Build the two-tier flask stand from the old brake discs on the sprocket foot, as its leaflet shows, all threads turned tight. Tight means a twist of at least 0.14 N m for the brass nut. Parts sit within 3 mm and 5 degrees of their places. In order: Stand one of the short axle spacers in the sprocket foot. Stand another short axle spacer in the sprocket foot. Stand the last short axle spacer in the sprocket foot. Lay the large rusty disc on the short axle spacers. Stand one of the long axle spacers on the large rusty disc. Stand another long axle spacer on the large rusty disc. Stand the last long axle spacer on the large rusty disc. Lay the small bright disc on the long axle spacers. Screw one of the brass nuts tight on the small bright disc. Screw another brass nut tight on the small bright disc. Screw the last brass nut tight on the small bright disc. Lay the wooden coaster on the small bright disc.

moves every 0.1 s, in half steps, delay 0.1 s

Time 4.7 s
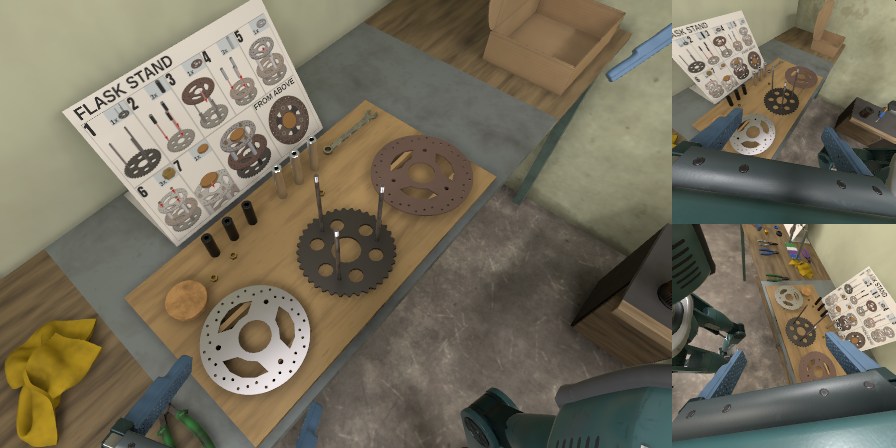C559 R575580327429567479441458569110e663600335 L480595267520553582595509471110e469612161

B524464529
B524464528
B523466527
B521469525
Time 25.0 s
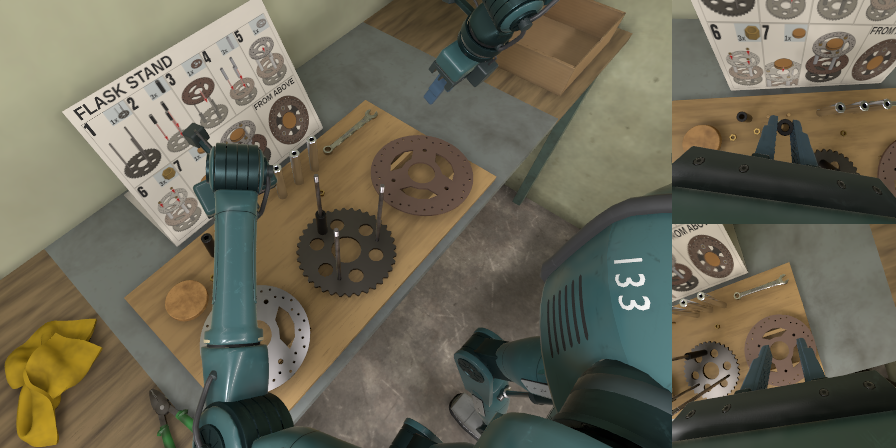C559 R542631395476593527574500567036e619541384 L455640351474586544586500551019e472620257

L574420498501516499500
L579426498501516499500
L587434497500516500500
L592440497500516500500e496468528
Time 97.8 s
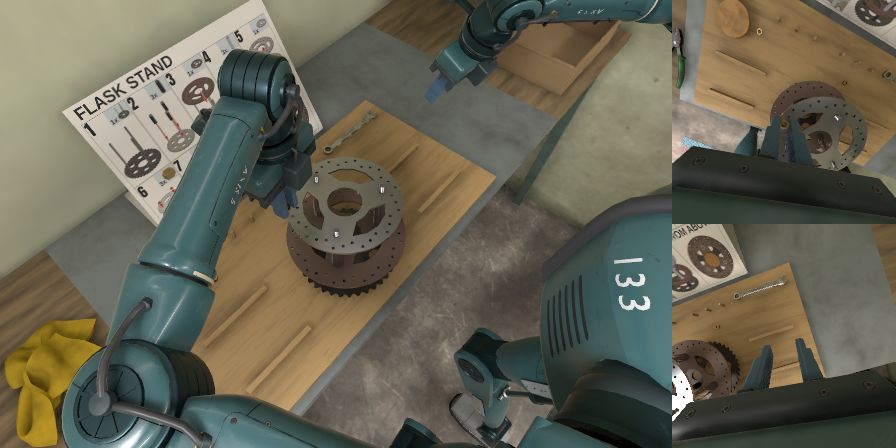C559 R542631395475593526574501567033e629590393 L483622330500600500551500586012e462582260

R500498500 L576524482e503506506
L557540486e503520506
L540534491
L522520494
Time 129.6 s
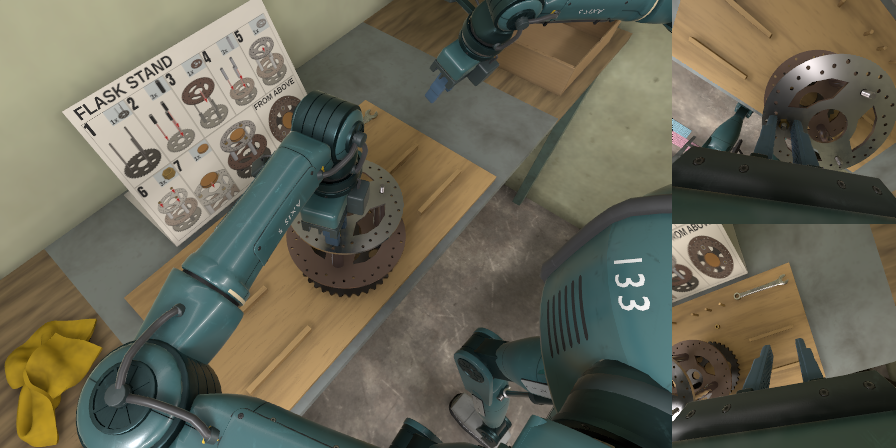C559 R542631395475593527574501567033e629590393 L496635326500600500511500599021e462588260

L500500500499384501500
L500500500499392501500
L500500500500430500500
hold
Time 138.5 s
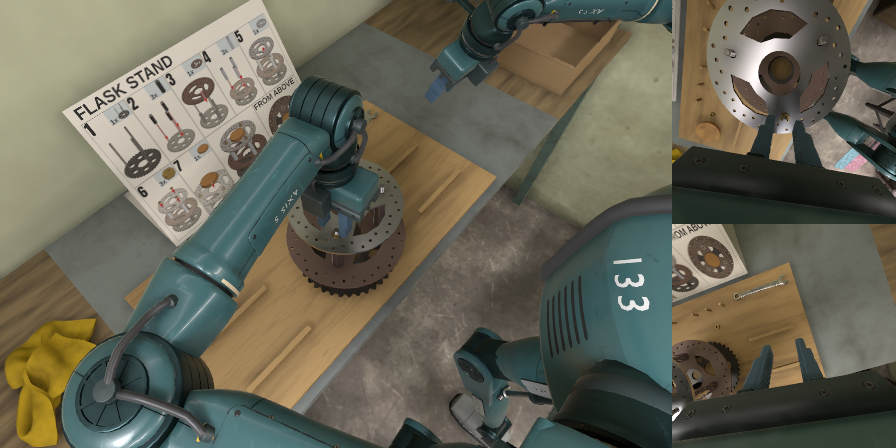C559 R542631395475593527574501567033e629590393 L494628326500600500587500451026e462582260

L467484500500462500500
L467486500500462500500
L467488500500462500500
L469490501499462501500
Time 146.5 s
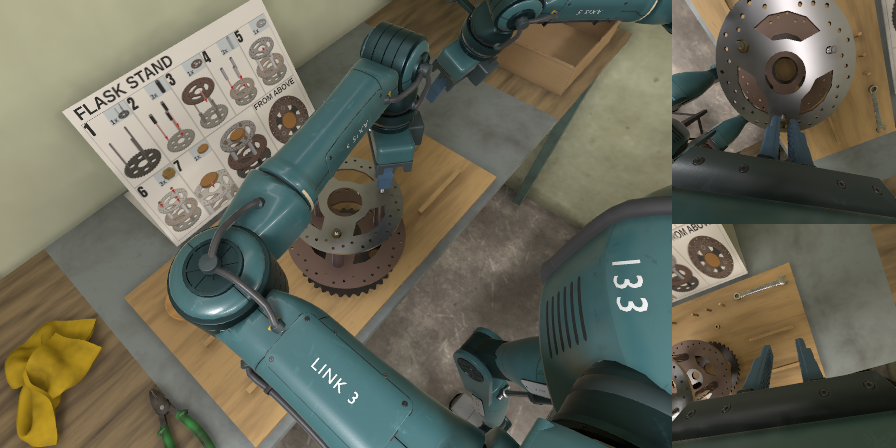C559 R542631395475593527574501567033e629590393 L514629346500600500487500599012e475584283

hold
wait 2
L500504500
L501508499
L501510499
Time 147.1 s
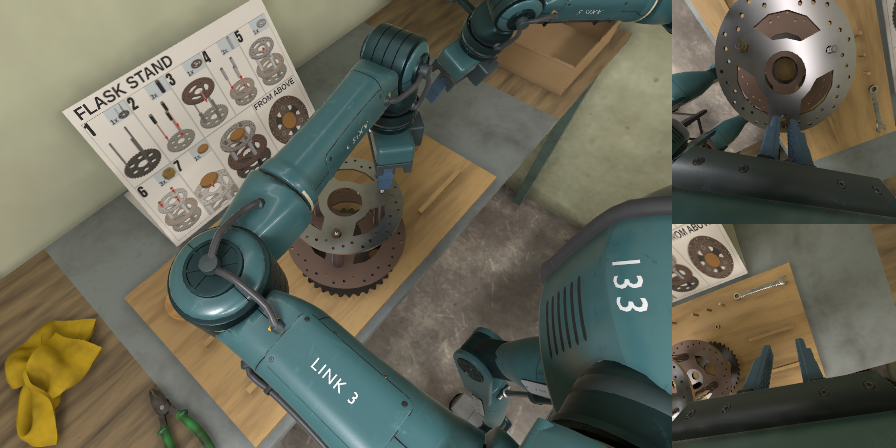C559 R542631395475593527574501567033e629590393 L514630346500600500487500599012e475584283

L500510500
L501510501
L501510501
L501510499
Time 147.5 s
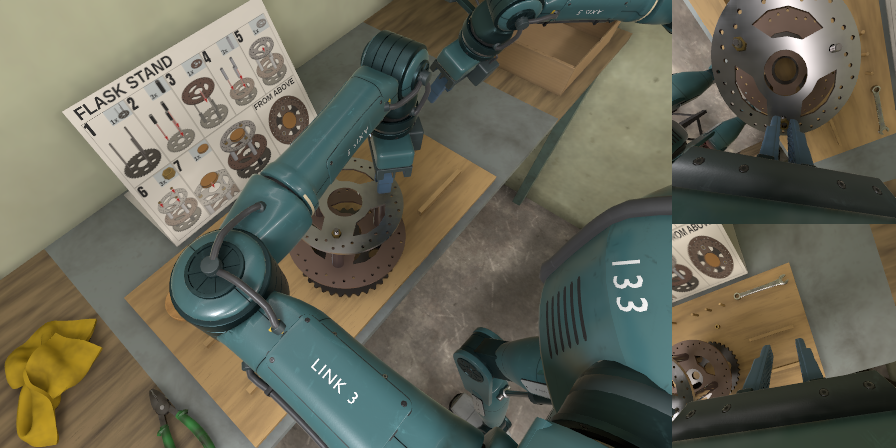C559 R542631395475593527574501567033e629590393 L514632346500600500487500599012e476585283

L500510500
L500508500
L500508500
L500500500
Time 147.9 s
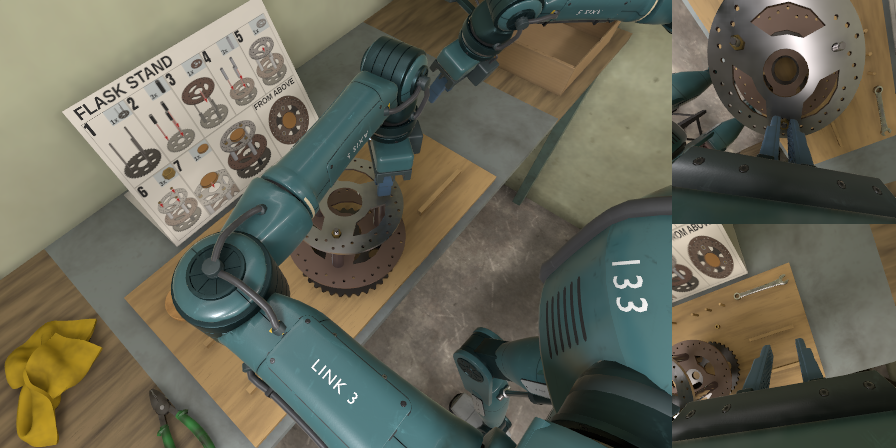C559 R542631395475593527574501567033e629590393 L514633346500600500487500599012e475586283

hold
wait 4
L501500499500546500500
L501500499501594499500
L501500499500614497500
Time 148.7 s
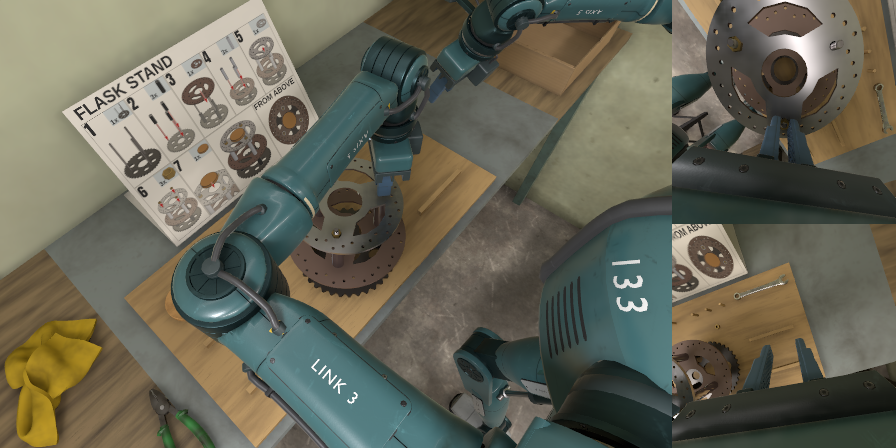C559 R542631395475593527574501567033e629590393 L514633346499600500508500600012e475585283

L501500499499614499500
L501500499500616500500
L501500499501616499500
L501500499499616499500
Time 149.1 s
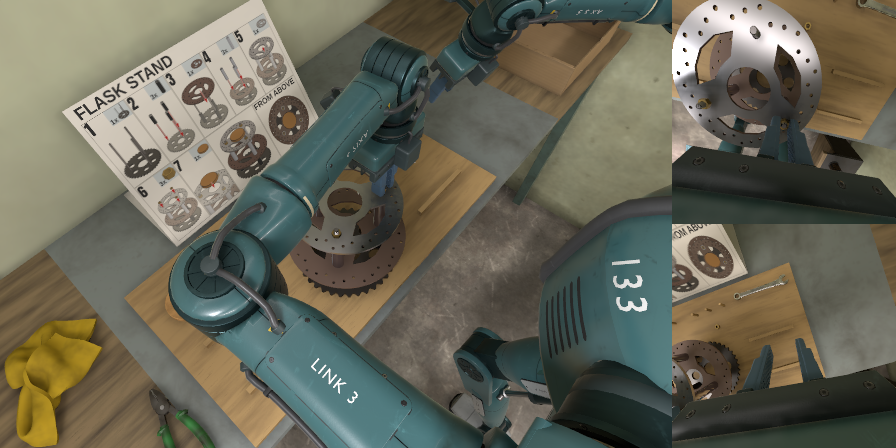C559 R542631395475593527574501567033e629590393 L514633346499600500579500561012e475585283

L501500499499616499500
L501500499499616499500
L500500497500616497500
L500500497500616497500
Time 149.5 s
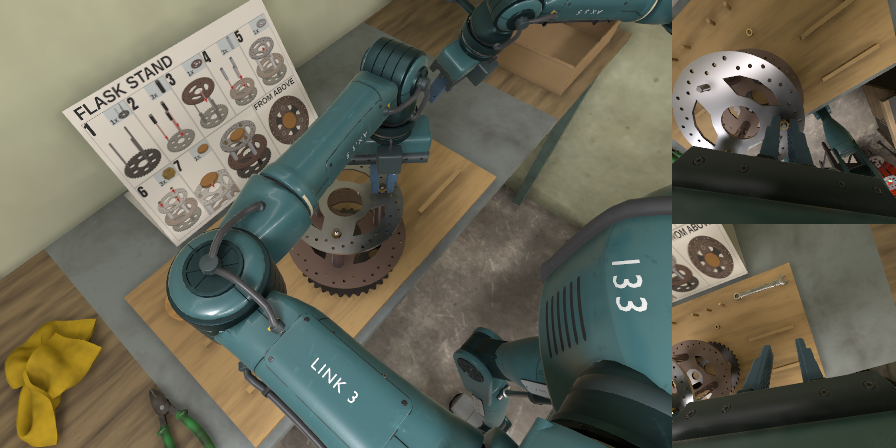C559 R542631395475593527574501567033e629590393 L514633346500600500598500482012e475584283

L499500499500616500500
L499500499500614500500
L500500500499614499500
L500500500499616499500
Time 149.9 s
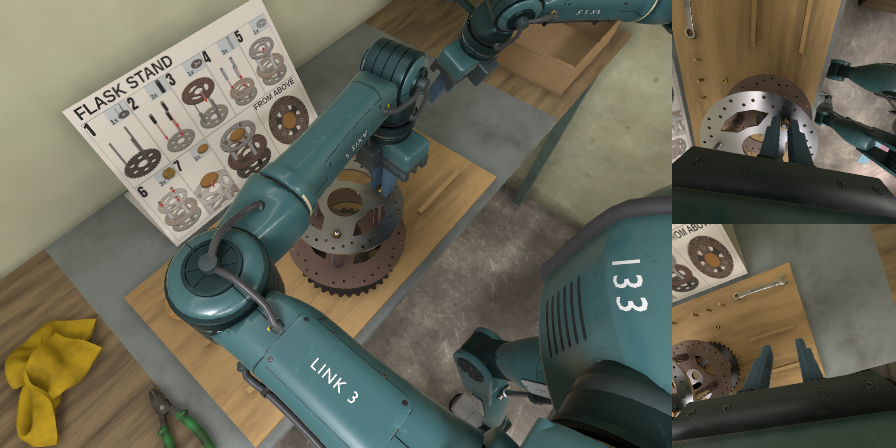C559 R542631395475593527574501567033e629590393 L514633346500600501554501416012e475583283

L500500500499616499500
L500500500499616499500
L500500500499614499500
L500500500499614499500
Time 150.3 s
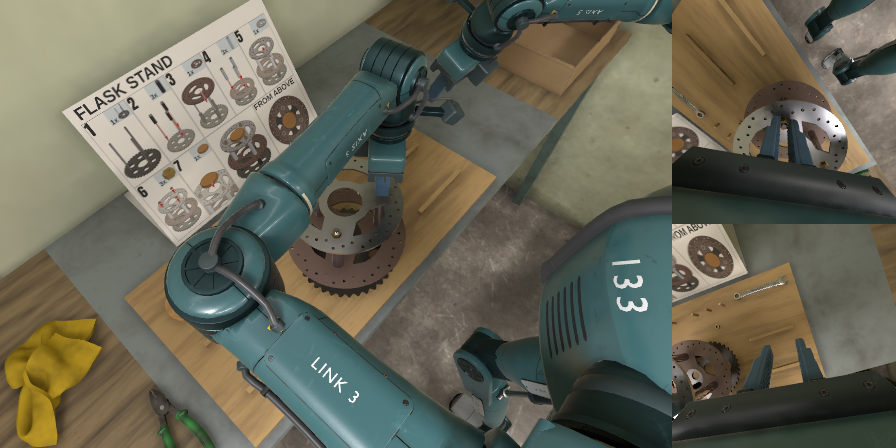C559 R542631395475593527574501567033e629590393 L514634346500600500473500404012e475583283

L500500500499616499500
L500500500499616499500
L500500500499616499500
L500500500499616499500
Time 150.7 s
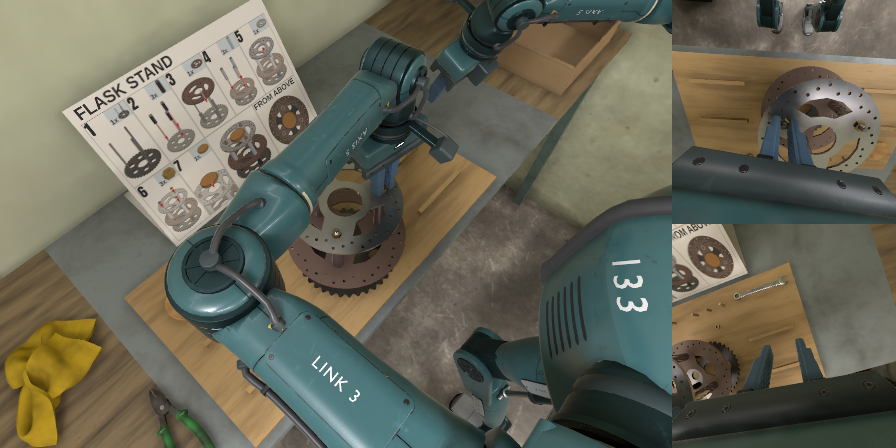C559 R542631395475593527574501567033e629590393 L514634346500600500411500455012e475583283

L500500500501608499500
L500500500501568499500
L500500500500526500500
hold
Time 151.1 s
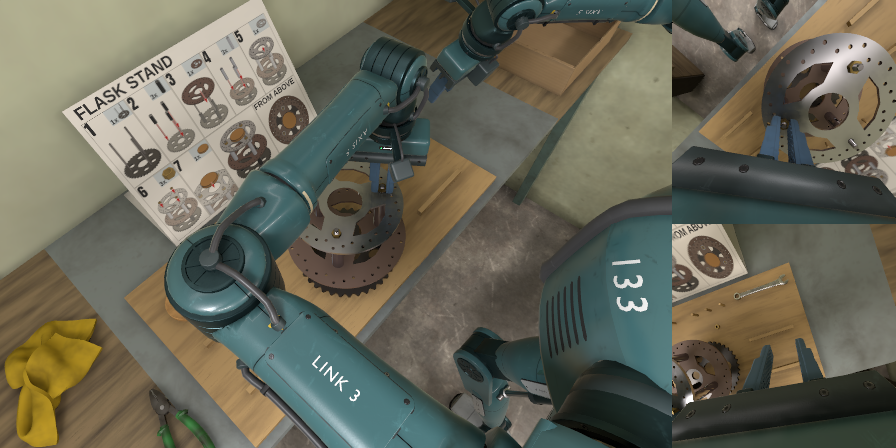C559 R542631395475593527574501567033e629590393 L514634346500600500401500514012e475582283

hold
L500500500500456500510
L500500500500408500509
L500500500500386500500
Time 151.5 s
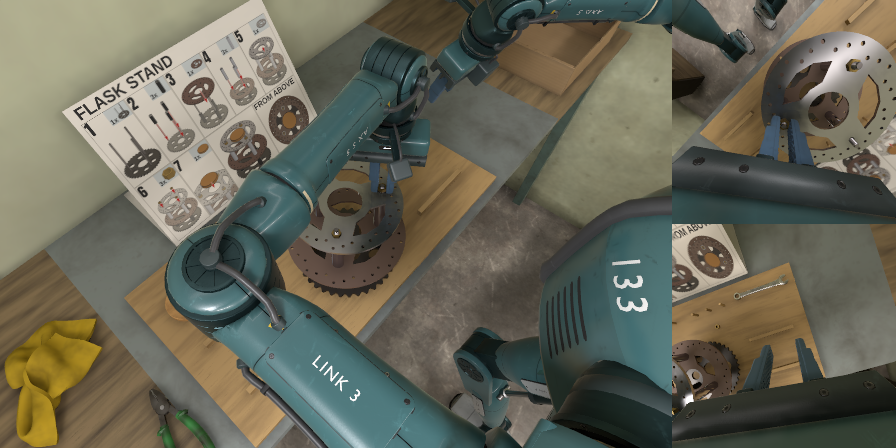C559 R542631395475593527574501567033e629590393 L514634346500600500400500494021e475582283

L500500500500384500500
L499500499500384500500
L499500499500386500500
L500500500499386501500
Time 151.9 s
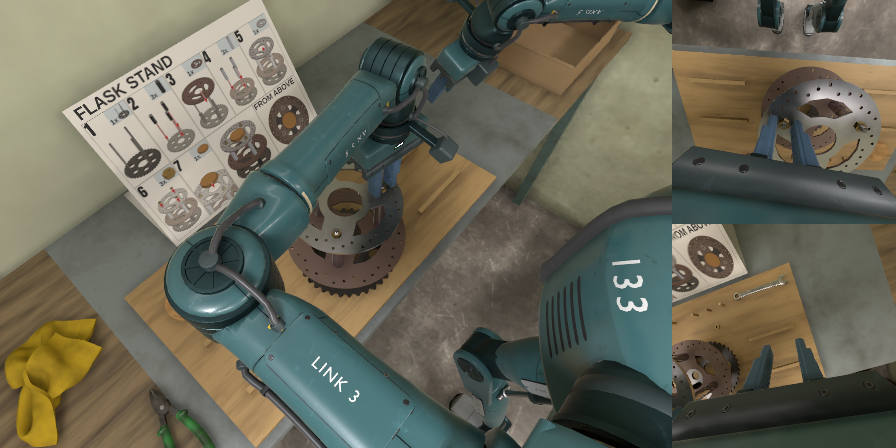C559 R542631395475593527574501567033e629590393 L514634346500600500437500422021e475583283

L500500500499384501500
L501500499501384501500
L500500500501384501500
L500500500500384500500
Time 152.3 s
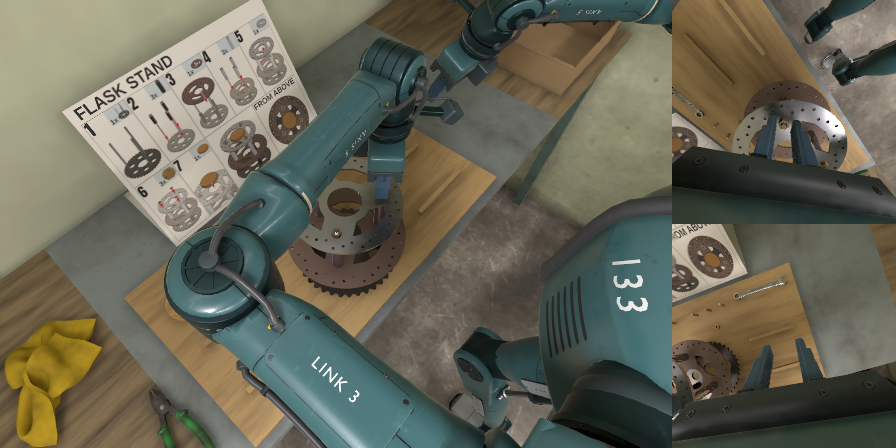C559 R542631395475593527574501567033e629590393 L514634346500600500515500401021e475583283

L500500500500384500500
L500500500500386500500
L500500500499386501500
L500500500499384501500e503508503
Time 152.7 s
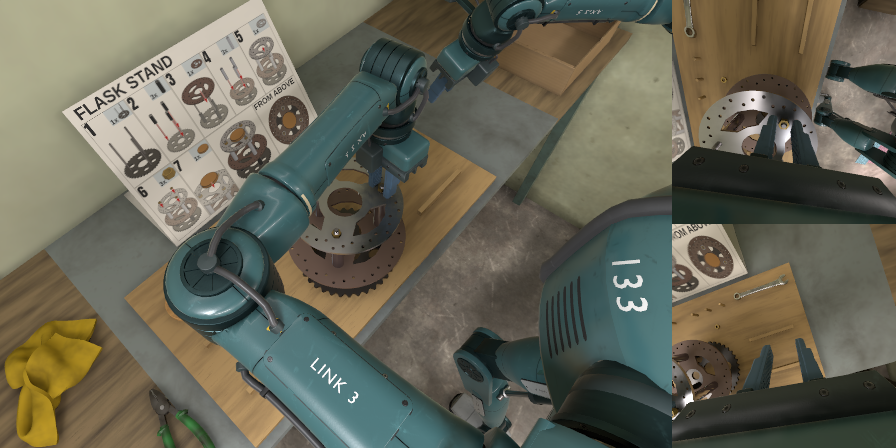C559 R542631395475593527574501567033e629590393 L514634346500600500583500444021e475583283

L500500500500384500500
L500500500500384500500
L500500500500384500500
L500502500499386501500
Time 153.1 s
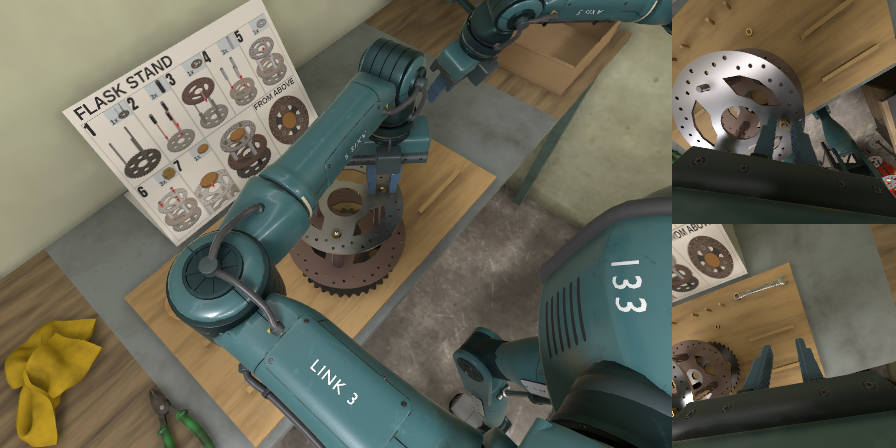C559 R542631395475593527574501567033e629590393 L514634346500600500597500524021e475585283

L500500500499386501500
L500500500499384501500
L501500501501384501500
L500500500501384501500
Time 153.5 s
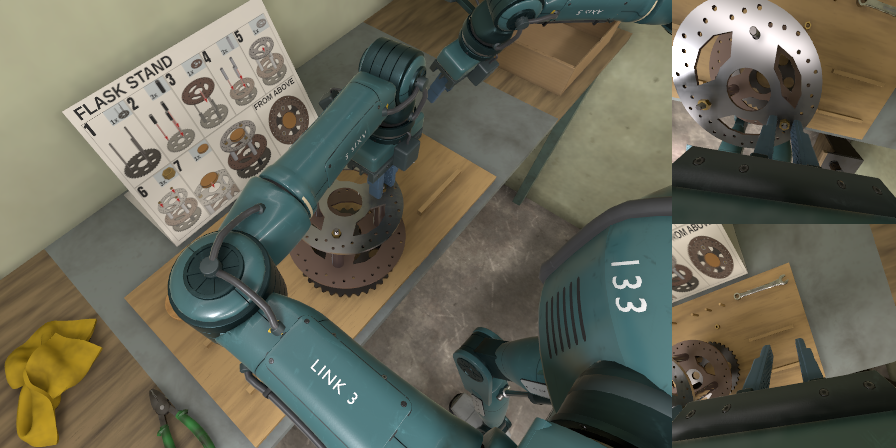C559 R542631395475593527574501567033e629590393 L514634346500600500547500588021e475585283

L500500500500384500500
L500500500497384500500
L500500500499392501500
L501500499500432500500
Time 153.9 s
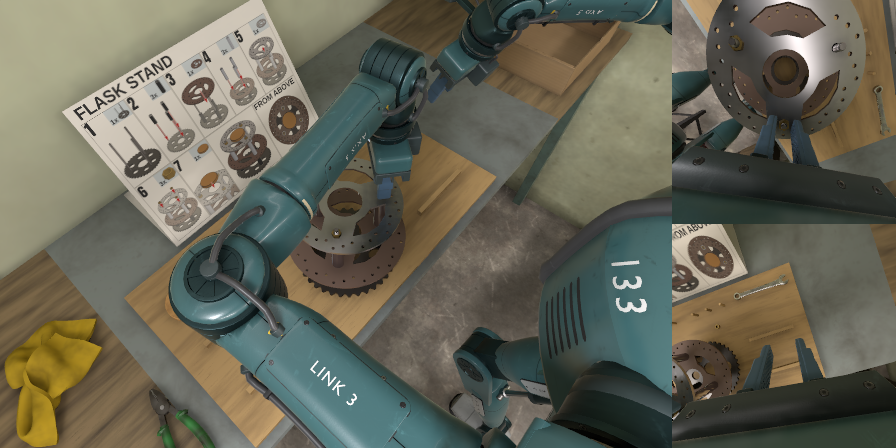C559 R542631395475593527574501567033e629590393 L514634346500600500467500594021e475586283

L501500499500474500500
hold
hold
L500500500500546500479
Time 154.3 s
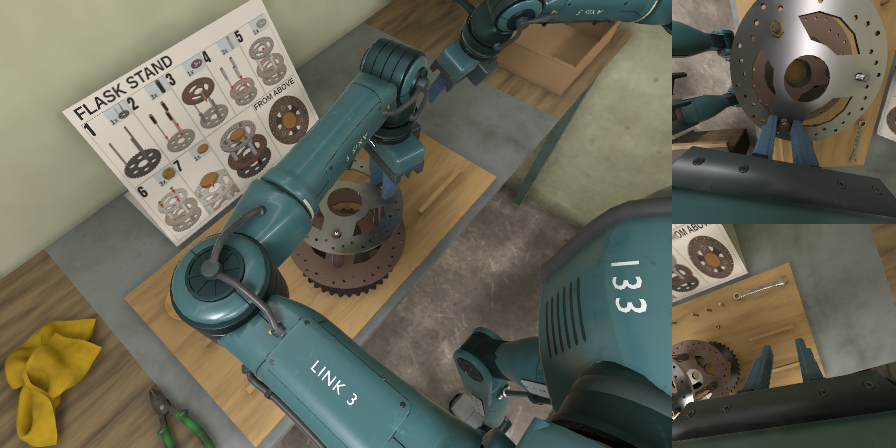C559 R542631395475593527574501567033e629590393 L514634346500600500448500586021e475586283

L499500499500592500500
L500500500500614500500
L499500499500616500500
L500500500500616497500
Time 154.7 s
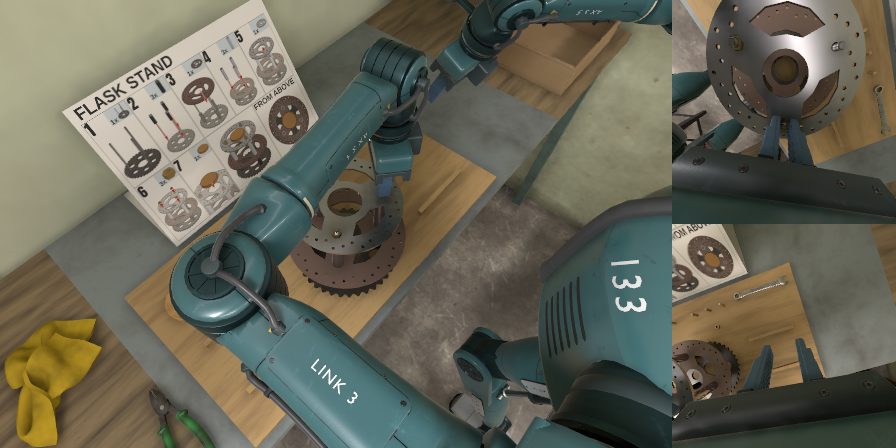C559 R542631395475593527574501567033e629590393 L514634346500600500508500600012e475585283

L500500500499616499500
L500500500500616500500
L500500500501616499500
L500500500501616499500
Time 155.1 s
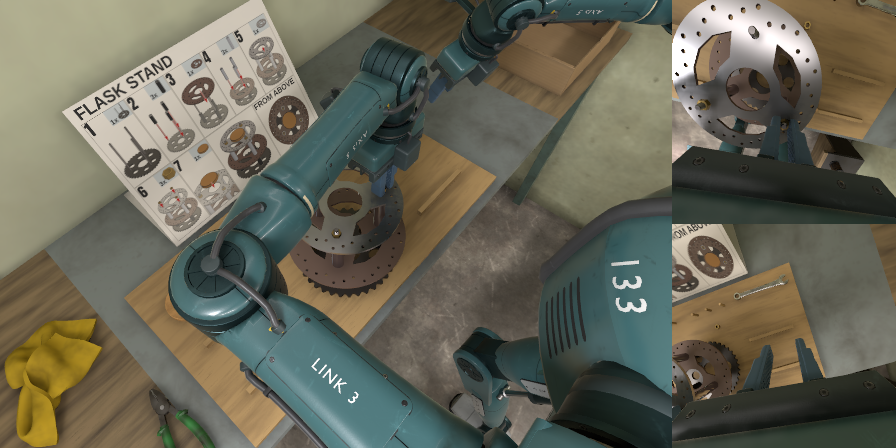C559 R542631395475593527574501567033e629590393 L514634346500600500579500561012e475584283

L500500500500616500500
L500500500500614500500
L500500500500614500500
L500500500500616497500
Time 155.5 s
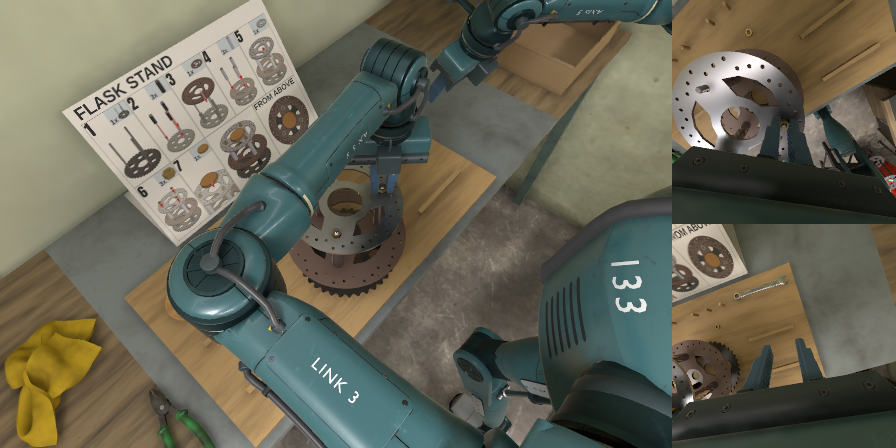C559 R542631395475593527574501567033e629590393 L514634346500600500598500483012e475584283

L500500500500616497500
L500500500500616500500
L500500500500616500500
L500500500499616499500
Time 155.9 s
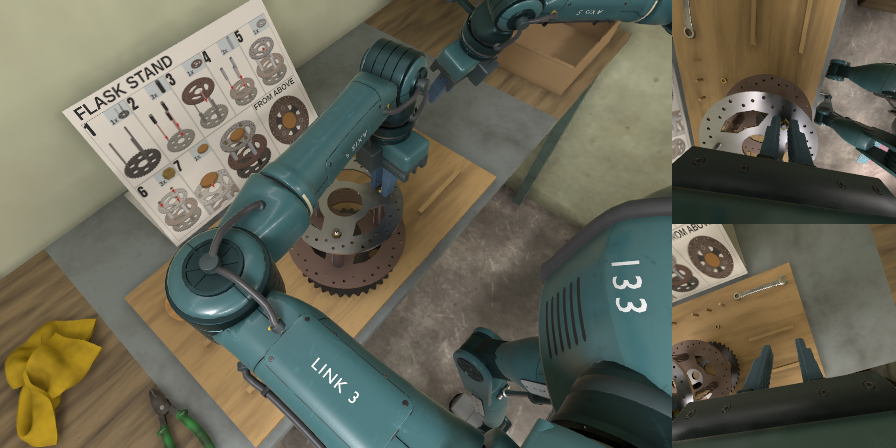C559 R542631395475593527574501567033e629590393 L514634346500600500553500415012e475583283

L500500500499614499500
L500500500500614500500
L500500500499616499500
L500500500500616497500
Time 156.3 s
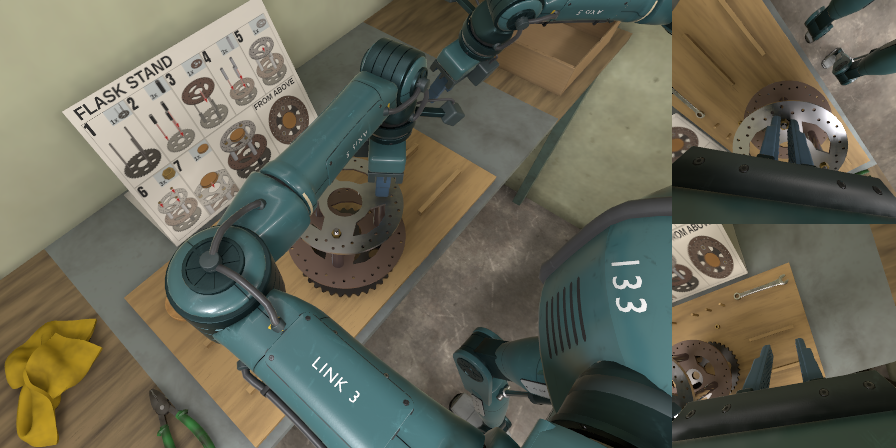C559 R542631395475593527574501567033e629590393 L514634346499600500473500404012e475583283

L500500500501616499500
L500500500500616500500
L500500500500616500500
L500500500500614500500
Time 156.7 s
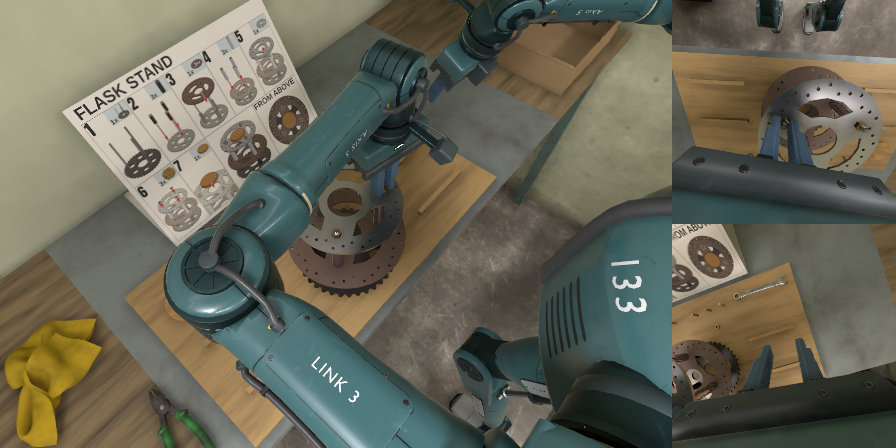C559 R542631395475593527574501567033e629590393 L514634346500600500410500455012e475583283

L500500500500608500500
L500500500499570499500
hold
L500500500500504500500
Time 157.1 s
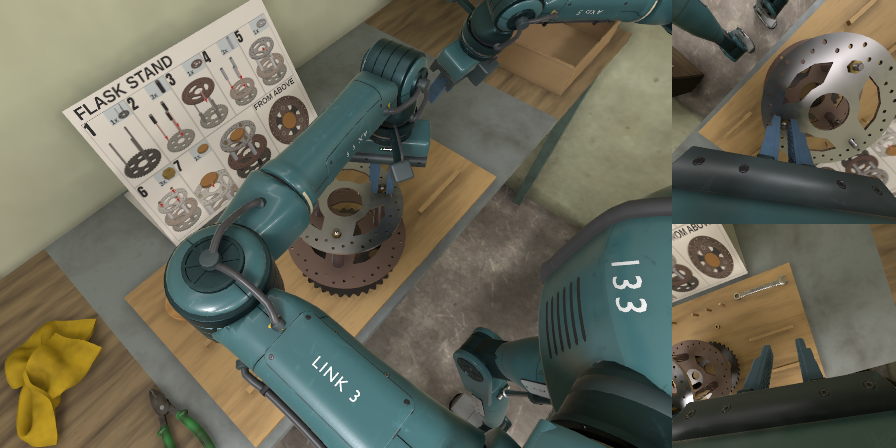C559 R542631395475593527574501567033e629590393 L514634346500600500401500515012e475582283

hold
L500500500500492500510
L500500500500454500509
L500500500500412500500
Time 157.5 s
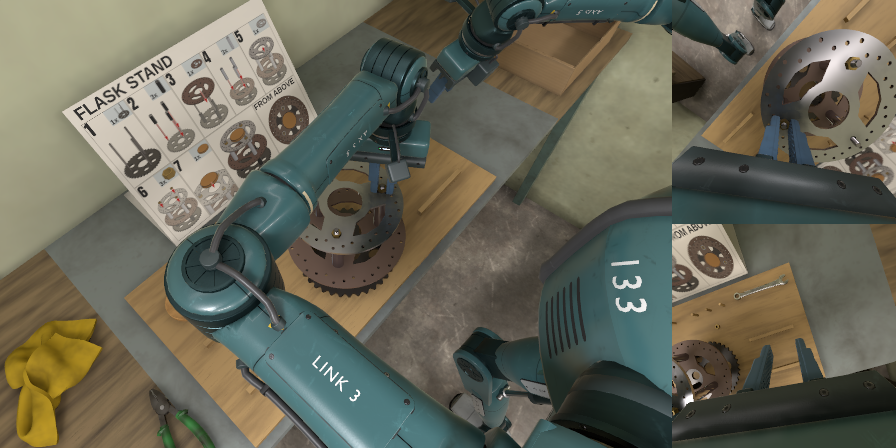C559 R542631395475593527574501567033e629590393 L514634346500600500401500510022e475582283

L499500499500390500500
L499500499500384500500
L500500500500384500500
L501500501500384500500
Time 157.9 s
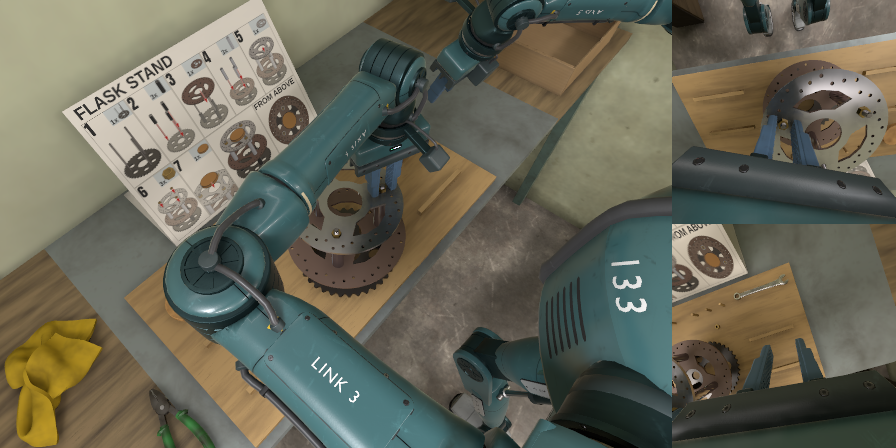C559 R542631395475593527574501567033e629590393 L514634346500600500422500437021e475583283

L500500500499384501500
L500500500499384501500
L500500500501386501500
L500500500501386501500e500508500
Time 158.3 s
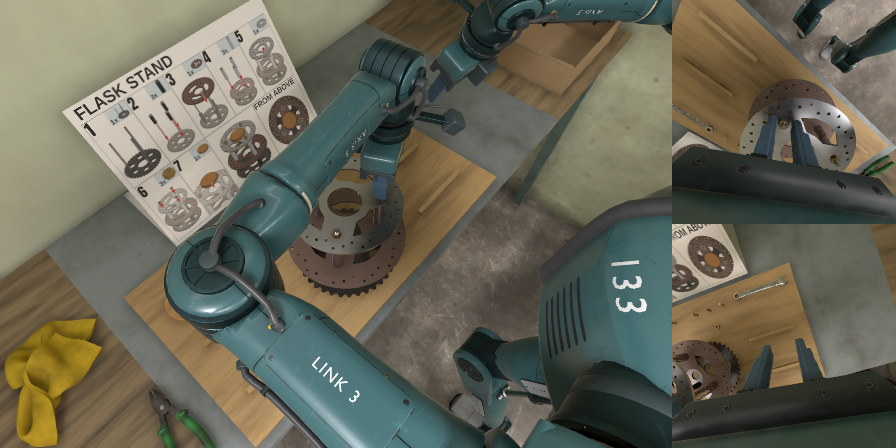C559 R542631395475593527574501567033e629590393 L514634346500600500494500400021e475583283

L500500500500384500500
L500500500500384500500
L500500500499384501500
L500500500499384501500
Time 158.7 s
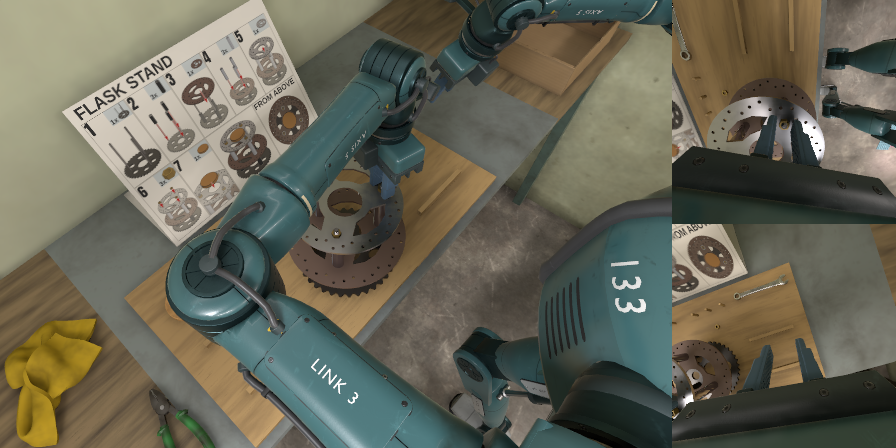C559 R542631395475593527574501567033e629590393 L514634346500600500570500428021e475584283

L500500500500384500500
L500500500501386501500
L500500500500386500500
L500500500499384501500
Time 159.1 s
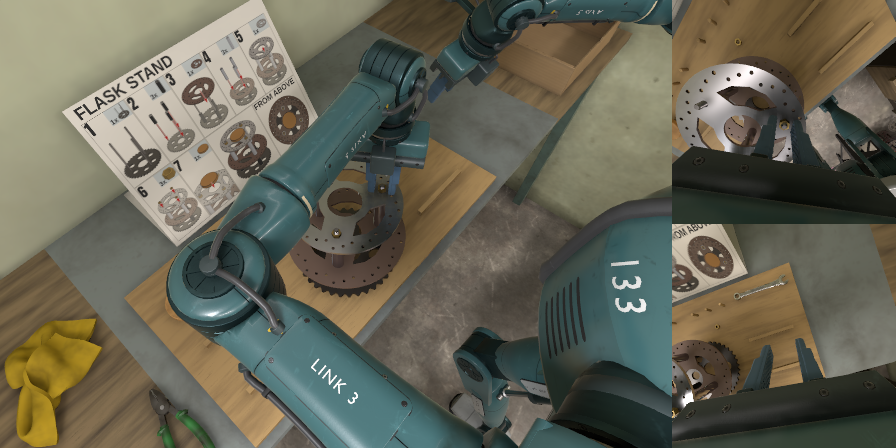C559 R542631395475593527574501567033e629590393 L514634346500600500600500503021e475584283

L500500500499384501500
L500500500500384500500
L500500500500384500500
L500500500499384501500
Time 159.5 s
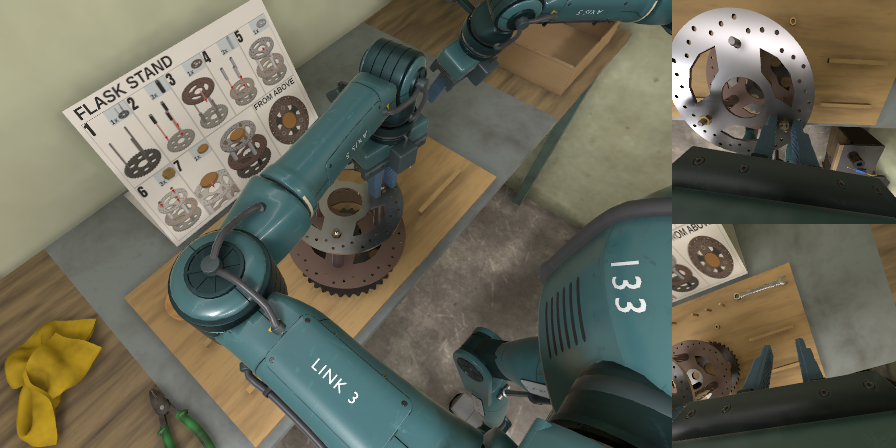C559 R542631395475593527574501567033e629590393 L514634346500600500564500576021e475585283

L500500500499386501500
L500500500501386501500
L500500500501384501500
L501500499500392500500
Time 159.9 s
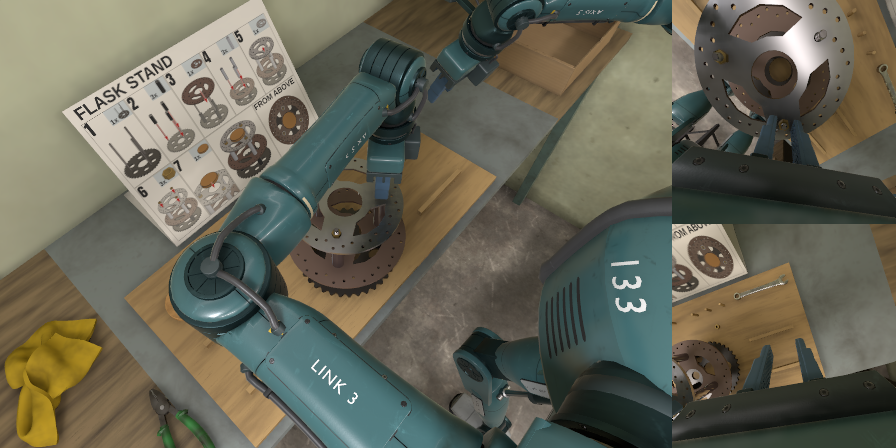C559 R542631395475593527574501567033e629590393 L514634346500600501487499599021e475585283

L500500500499430499500
L500500500
hold
hold
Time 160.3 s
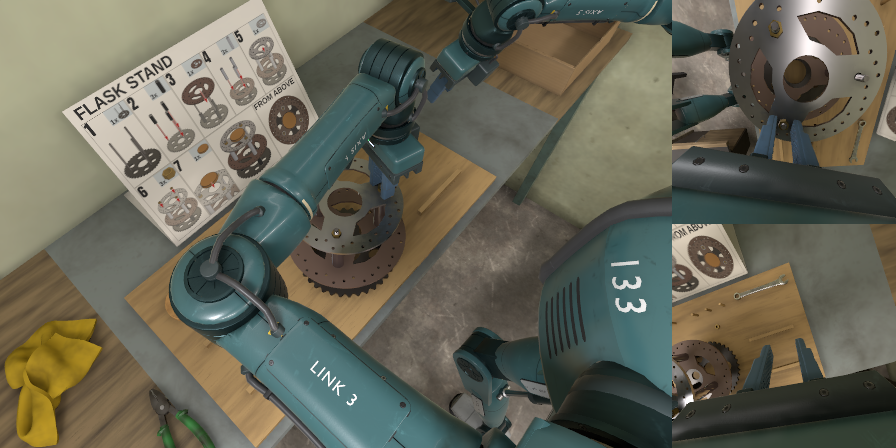C559 R542631395475593527574501567033e629590393 L514634346500600500448500586021e475586283

L500502500500546500479
L500502500500592500500
L500500500500614500500
L500500500500616500500
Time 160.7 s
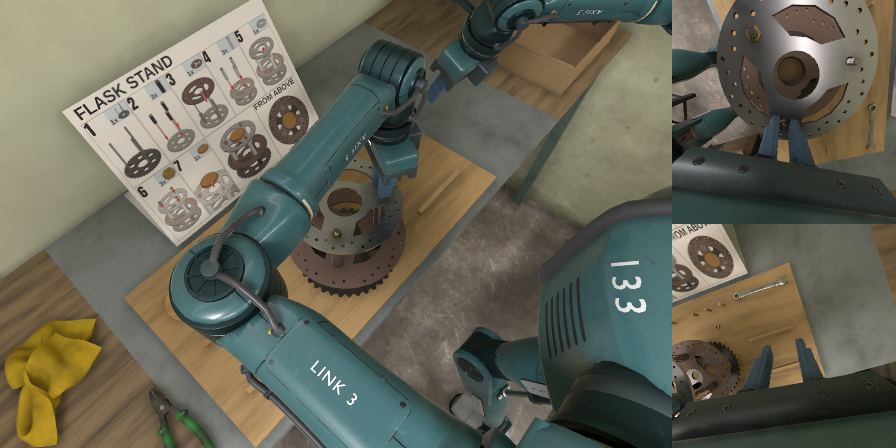C559 R542631395475593527574501567033e629590393 L514634346500600500487500599013e475585283

L500500500500616500500
L501500499500616500500
L501500499501616499500
L501500499500616497500
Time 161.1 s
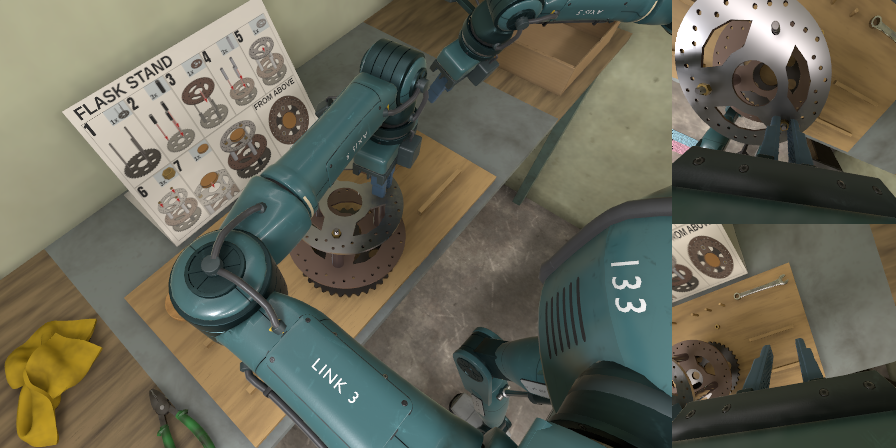C559 R542631395475593527574501567033e629590393 L514634346500600500565500576012e475585283

L501500499499614499500
L501500499500614500500
L501500499500616500500
L500500497499616499500
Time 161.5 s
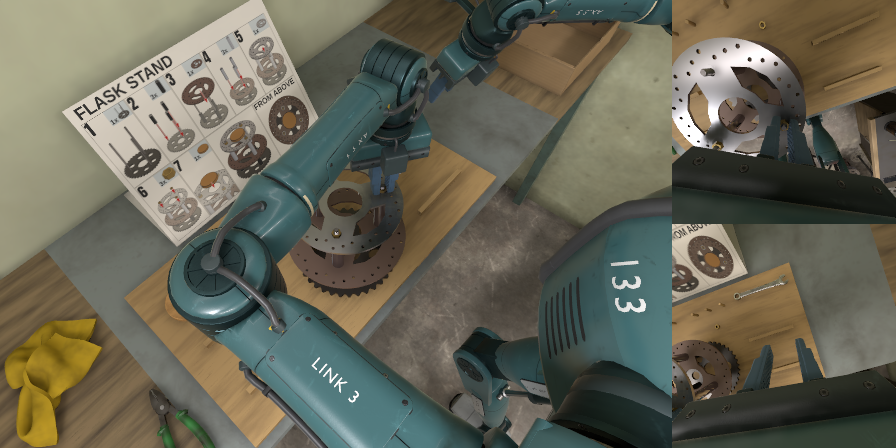C559 R542631395475593527574501567033e629590393 L514634346499600500600501503012e475584283

L500500497499616499500
L499500499499616499500
L499500499499616499500
L499500499499614499500
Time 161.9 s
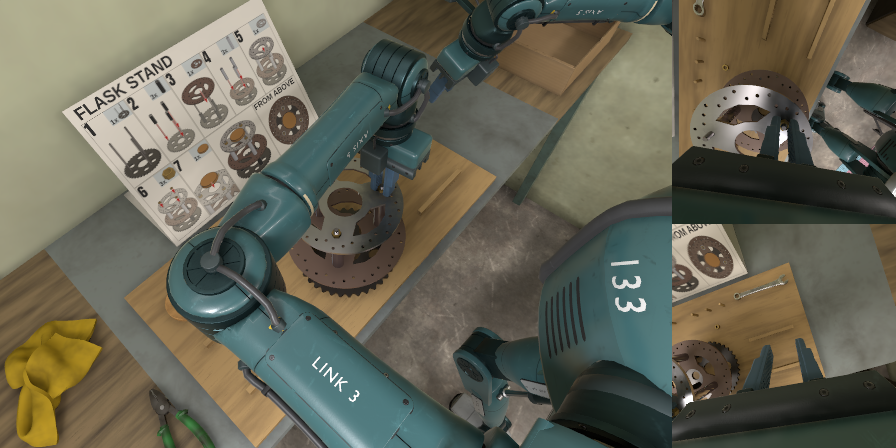C559 R542631395475593527574501567033e629590393 L514634346499600500569501428012e475583283

L499500499499614499500
L499500499499616499500
L499500499499616499500
L499500499499616499500
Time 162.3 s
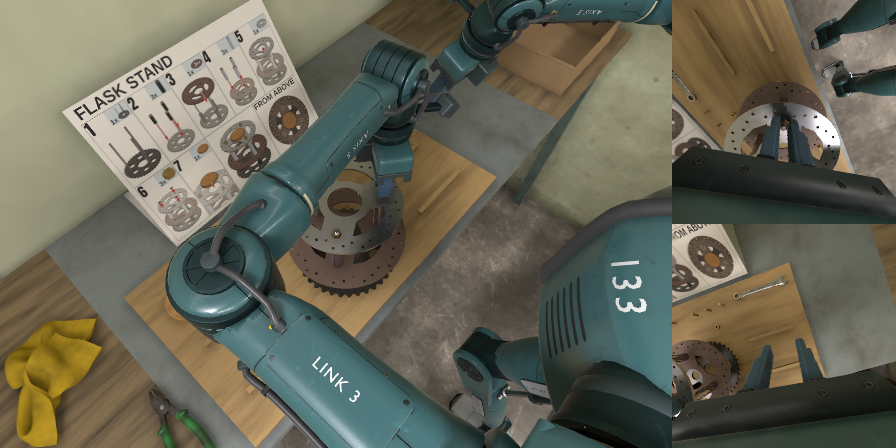C559 R542631395475593527574501567033e629590393 L514634346500600500493500400012e475583283

L499500499499614499500
L499500499499614499500
L499500499499616499500
L500500500500616500500
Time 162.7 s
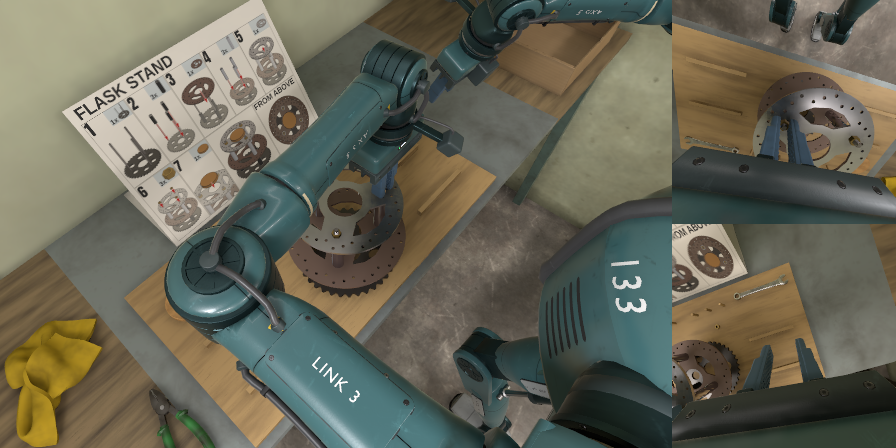C559 R542631395475593527574501567033e629590393 L514634346500600500422500437012e475583283

L500500500500616500500
L500500500499608499500
L500500500499568499500
L500498500500526500500
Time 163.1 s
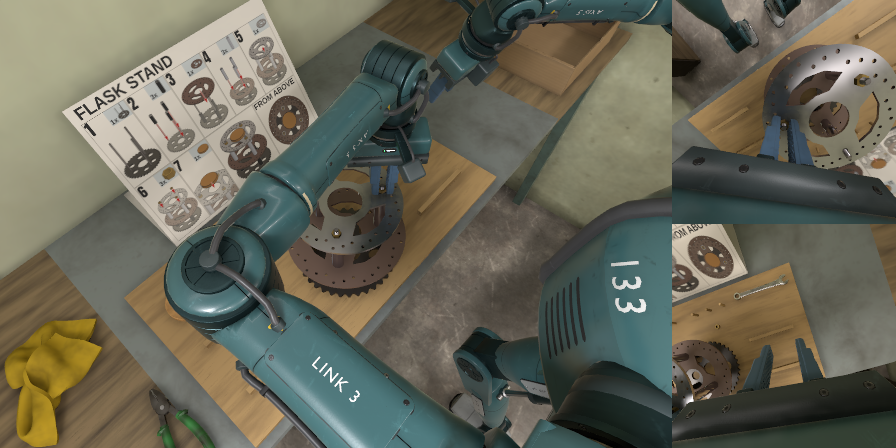C559 R542631395475593527574501567033e629590393 L514634346500600500401500510012e475583283

hold
hold
hold
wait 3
L500496500500454500510
